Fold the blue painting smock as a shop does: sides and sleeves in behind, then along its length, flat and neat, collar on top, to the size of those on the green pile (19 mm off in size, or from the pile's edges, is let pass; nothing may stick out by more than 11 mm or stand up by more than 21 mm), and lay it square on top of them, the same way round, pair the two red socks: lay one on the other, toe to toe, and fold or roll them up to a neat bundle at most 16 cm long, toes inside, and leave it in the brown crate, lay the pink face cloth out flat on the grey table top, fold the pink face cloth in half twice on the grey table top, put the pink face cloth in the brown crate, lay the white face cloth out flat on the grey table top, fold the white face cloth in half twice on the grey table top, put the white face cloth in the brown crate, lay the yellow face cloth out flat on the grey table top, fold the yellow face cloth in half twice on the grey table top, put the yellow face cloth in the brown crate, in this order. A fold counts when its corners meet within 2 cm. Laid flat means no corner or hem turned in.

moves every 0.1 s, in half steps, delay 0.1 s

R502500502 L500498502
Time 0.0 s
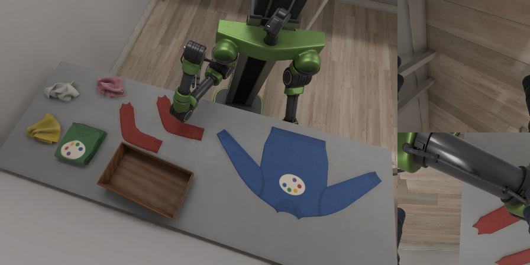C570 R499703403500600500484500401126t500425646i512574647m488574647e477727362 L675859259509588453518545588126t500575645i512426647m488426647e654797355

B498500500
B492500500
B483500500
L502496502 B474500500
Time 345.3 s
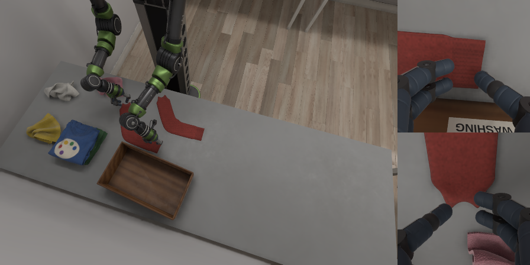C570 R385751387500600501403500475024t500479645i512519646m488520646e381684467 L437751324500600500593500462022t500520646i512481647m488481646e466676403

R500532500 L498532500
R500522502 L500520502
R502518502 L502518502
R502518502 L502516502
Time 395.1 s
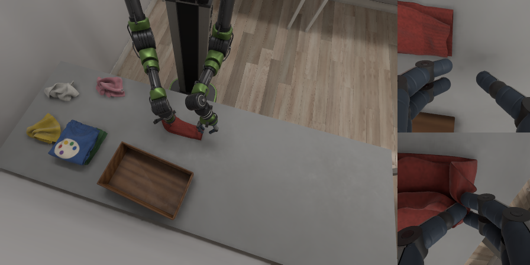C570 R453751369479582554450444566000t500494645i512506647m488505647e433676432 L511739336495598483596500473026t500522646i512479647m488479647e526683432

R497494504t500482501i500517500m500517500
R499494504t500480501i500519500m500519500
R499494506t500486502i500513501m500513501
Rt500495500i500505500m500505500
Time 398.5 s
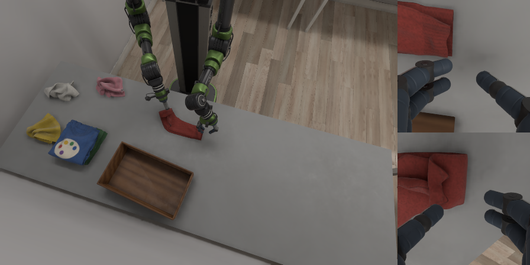C570 R450741380499600502455498589044t500469645i512530647m488530646e421683476 L511739337495598483596500473026t500522646i512479647m488479647e526683432

hold
hold
R505504493489496496500
R511510484477492492500
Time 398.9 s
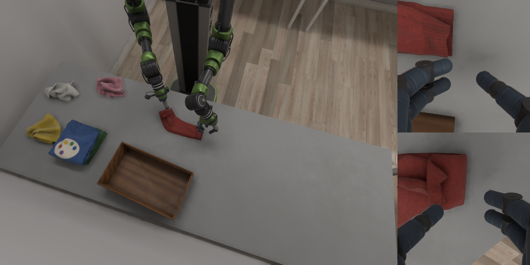C570 R450741380500600500455500589044t500469645i512530647m488530646e420683480 L511739336495598483596500473026t500522646i512479647m488479647e526683432

R514516478469488491500
R513516474467486490500
R513516474467486490500
R510518475469488491500
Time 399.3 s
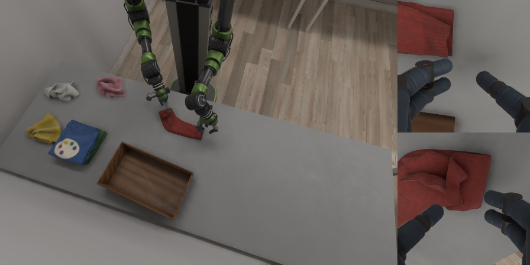C570 R452744375506598482449519584044t500469645i512530647m488530646e419682483 L511739337495598483596500473026t500522646i512479647m488479647e526683432

R509520483479492494500
R503524492
R502524498496500499500
R500526500
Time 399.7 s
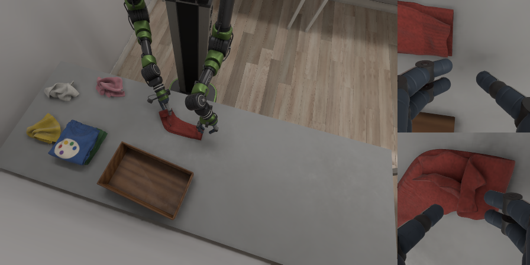C570 R454748372510595471446530579044t500469645i512530647m488530646e419682484 L511739336495598483596500473026t500522646i512479647m488479647e526683432

R502526500
R502524498
R503516492
R506506487
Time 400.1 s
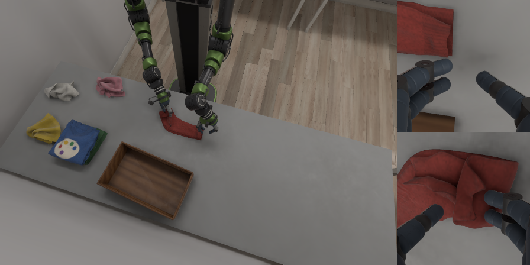C570 R454753371511595471446530579044t500469645i512530647m488530646e419682483 L511739336495598483596500473026t500522646i512479647m488479647e526683432

R507500485
R507498485
R507498485
R507498483
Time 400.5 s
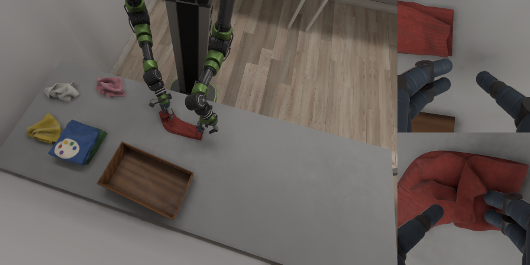C570 R455753369510595471446530579044t500469645i512530647m488530646e420683480 L511739336495598483596500473026t500522646i512479647m488479647e526683432

R507498483
R507498483
R507498483
R507498483
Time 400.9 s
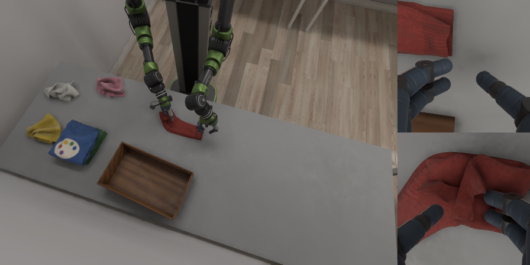C570 R456753365511595471446530579044t500469645i512530647m488530646e421683477 L511739336495598483596500473026t500522646i512479647m488479647e526683432

R507498483
R507498483
R509498481
R509498483
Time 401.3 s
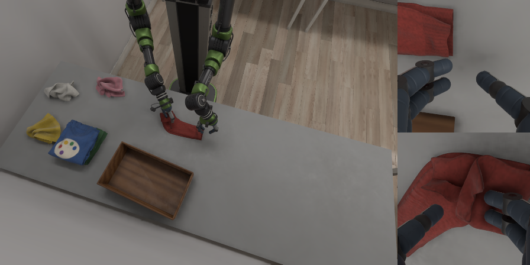C570 R457753362511595471446530579044t500469645i512530647m488530646e421683474 L511739336495598483596500473026t500522646i512479647m488479647e526683432

R507496483
R507496481
R507498483
R507498485
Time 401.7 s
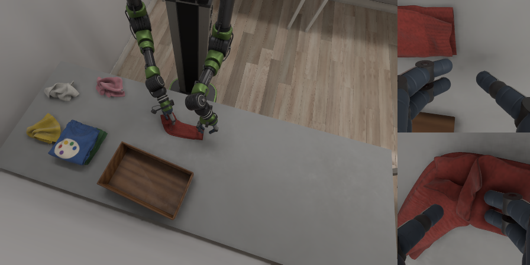C570 R459752358511595471446530579044t500469645i512530647m488530646e423684469 L511739336495598483596500473026t500522646i512479647m488479647e526683432

R507498485
R505498485
R505498485
R505498485
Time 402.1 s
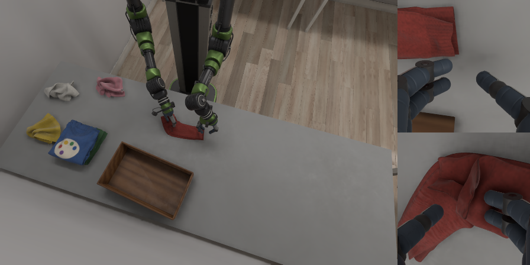C570 R460752355511595471446530579044t500469645i512530647m488530646e423684467 L511739336495598483596500473026t500522646i512479647m488479647e526683432

R507498485
R506496487
R506488489
R504478490
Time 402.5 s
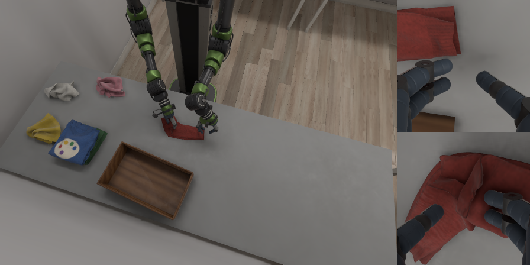C570 R461752352511595471446530579044t500469645i512530647m488530646e424683464 L511739336495598483596500473026t500522646i512479647m488479647e526683432

R503472492
R503470494
R503470494
R503472492
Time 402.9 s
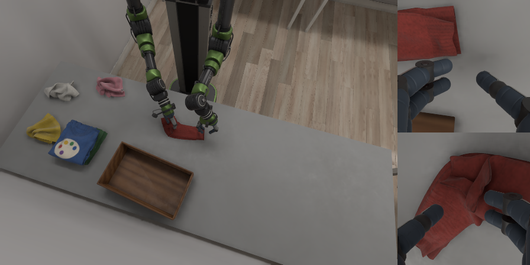C570 R462747351510595471446530579044t500469645i512530647m488530646e424683463 L511739336495598483596500473026t500522646i512479647m488479647e526683432

R503480494
hold
hold
hold
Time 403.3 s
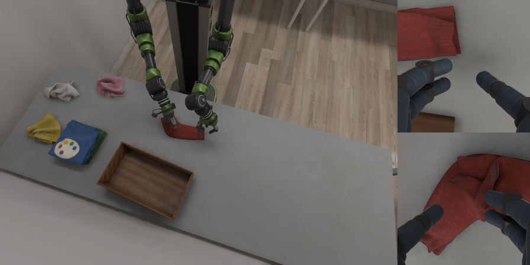C570 R462744350511595471446530579044t500469645i512530647m488530646e424683462 L511739336495598483596500473026t500522646i512479647m488479647e526683432

R492490521506502501500
R485482540512504502500
R481476552517506505500
R481474553517506505500
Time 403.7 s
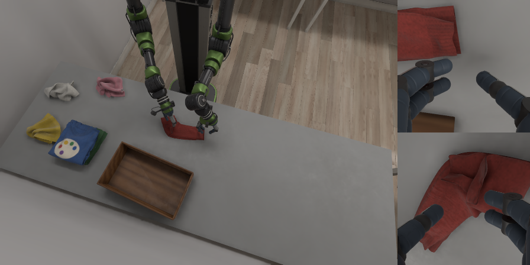C570 R460743354509596475447526581044t500469645i512530647m488530646e424683464 L511739336495598483596500473026t500522646i512479647m488479647e526683432

R481476553519506505500
R478478555519504505500
R476488555517504505500
R476498557515504505500
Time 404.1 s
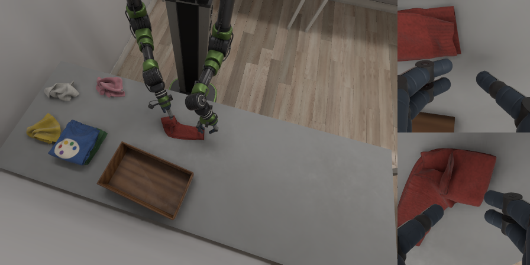C570 R457739363505599486449515585044t500469645i512530647m488530646e423684469 L511739336495598483596500473026t500522646i512479647m488479647e526683432

R476506559515504505500
R474508558515504507500
R474508558515504507500
R476508555513504504500
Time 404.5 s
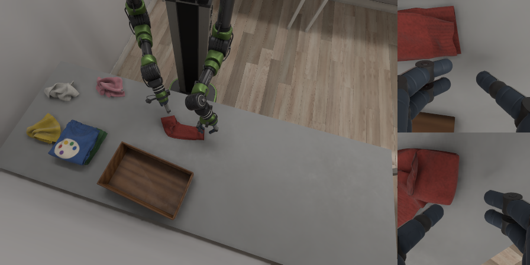C570 R451740375501600496451504587044t500469645i512530647m488530646e421683476 L511739336495598483596500473026t500522646i512479647m488479647e526683432

R483504538
R493502519
R499500506502500502500
R500500502
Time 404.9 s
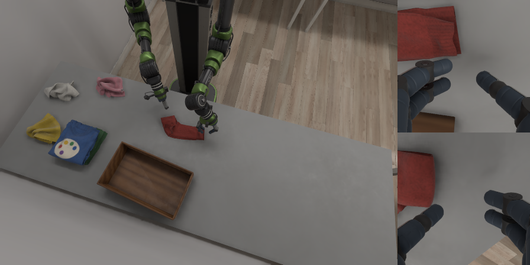C570 R449741380501600500452501588044t500469645i512530647m488530646e420683479 L511739337495598483596500473026t500522646i512479647m488479647e526683432

hold
R502500500498500500500
R507502485492498497500 L508498501500498500500
R514504468487496496500 L516496501500496500500
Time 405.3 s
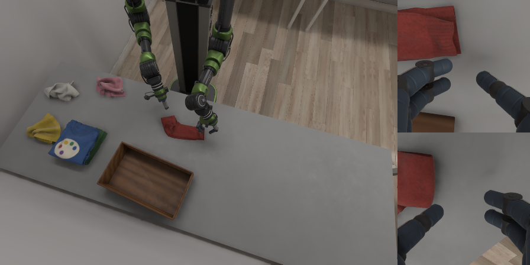C570 R449741379500600499452500588044t500469645i512530647m488530646e420683479 L511739336495598483596500473026t500522646i512479647m488479647e526683432

R516506454483494495500 L521496497
R519506450481494495500 L523496498500496502500
R519508450481494493500 L523496498500496502500
R519508450481494493500 L523496498500494500500
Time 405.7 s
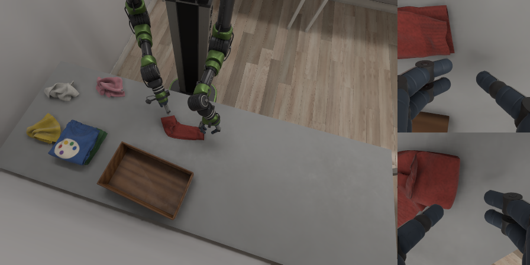C570 R452742371503599489449511586044t500469645i512530647m488530646e421683476 L514738336495598483597501476026t500522646i512479647m488479647e527683432

R516508452481496495500 L521496497
R517506450479496494500 L523496498500496500500
R519506450479494494500 L523496498500496500500
R518508452481494495500 L522496500500496502500
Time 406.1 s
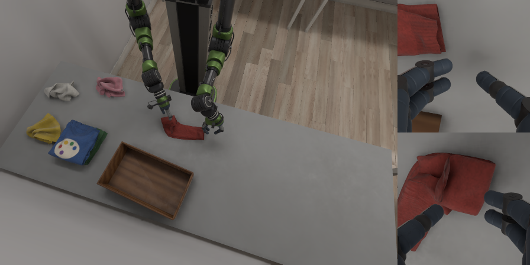C570 R456744360508597476447524581044t500469645i512530647m488530646e422683471 L519738335495598483598501479026t500522646i512479647m488479647e527683432

R512512466487496496500 L521496497500496500500
R507516481 L519496497
R504518490 L517494497
R503518492 L517494497500500500500
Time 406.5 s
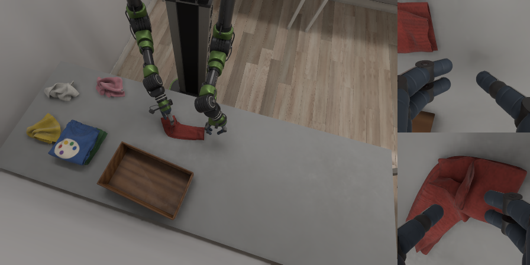C570 R458746355511595471446530579044t500469645i512530647m488530646e423684469 L522737334495598483598501480026t500522646i512479647m488479647e528683432

R501518492 L517496497
R501518492 L517496495
R502512488 L517496497
R505506483 L517496497
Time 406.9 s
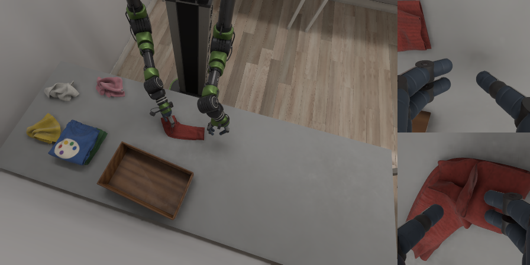C570 R458750354511595471446530579044t500469645i512530647m488530646e423684466 L525737333495598483598501480026t500522646i512479647m488479647e528683431

R506502477 L517496497
R508502477 L517496497
R506500477 L519496497
R506500477 L519496497
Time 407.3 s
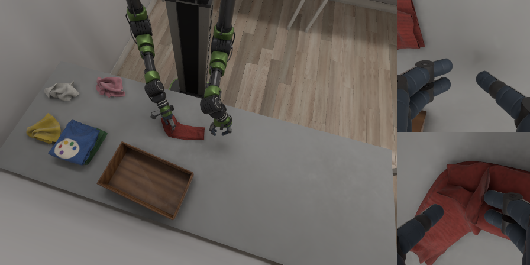C570 R460750349511595471446530579044t500469645i512530647m488530646e425683461 L529736332495598483598501480026t500522646i512479647m488479647e528683431

R506498477 L519494497
R506498477 L517494495
R506498479 L517496495
R506498477 L517496497
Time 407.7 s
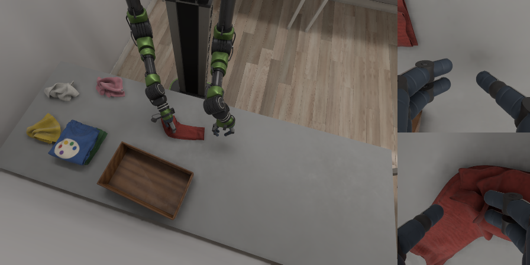C570 R461750345511595471446530579044t500469645i512530647m488530646e425683458 L532736331495598483598501480026t500522646i512479647m488479647e529683430

R506500477 L517496497
R506496479 L517494497
R505484485 L521494496
R504470490 L523494496
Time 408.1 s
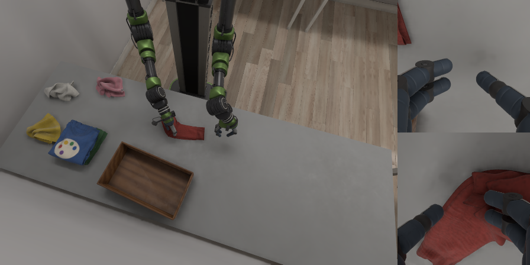C570 R462750340511595471446530579044t500469645i512530647m488530646e427682452 L535735330495598483598501480026t500522646i512479647m488479647e529683429

R501462494 L525494494
R500460500 L525494494
R495466517502504500500 L523494494
R490472537504506499500 L519496495
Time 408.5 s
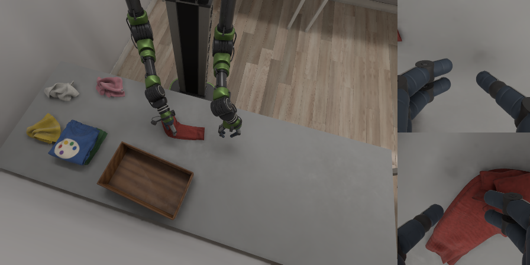C570 R462744340511595471446530579044t500469645i512530647m488530646e427682452 L539735329495598483598501480026t500522646i512479647m488479647e530682429

R485478550506508499500 L517496497
R485480554506508499500 L516496499
R484480556506510499500 L516494499
R485482554506510499500 L517496497
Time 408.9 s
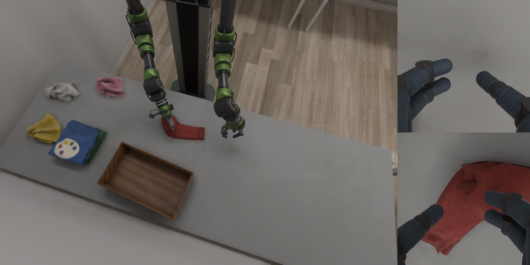C570 R460740348510596474450527582044t500469645i512530647m488530646e425683460 L543734328495598483598501480026t500522646i512479647m488479647e530682428

R486496548 L517496495
R487512542502504500500 L517496495
R487522538500504500500 L517496497
R487524538500504500500 L517494497
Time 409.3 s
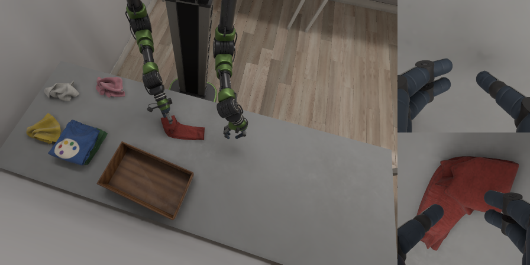C570 R457740356509597476454526585044t500469645i512530647m488530646e423684468 L546734327495598483598501480026t500522646i512479647m488479647e531682427

R489526539500504498500 L519494497
R490526537 L517494497
R492516525 L511496498
R496508513500502500500
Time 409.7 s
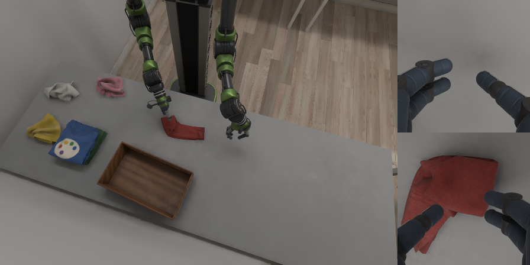C570 R455745362509597476456526586044t500469645i512530647m488530646e421683474 L549733326495598483598501480026t500522646i512479647m488479647e531682426

hold
hold
hold
R499506504t500504500i500496500m500496500
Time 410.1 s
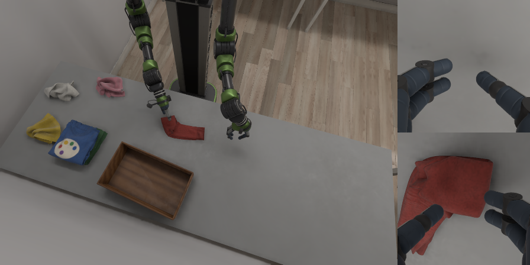C570 R455745363509597476457526586044t500469645i512530647m488530646e421683475 L549733326495598483598501480026t500522646i512479647m488479647e531682425

R497514506t500505500i500495500m500495500
R495520507500502500500t500505500i500495500
R495520507t500505500i500495500m500495500
R497520508t500501500i500499500m500499500
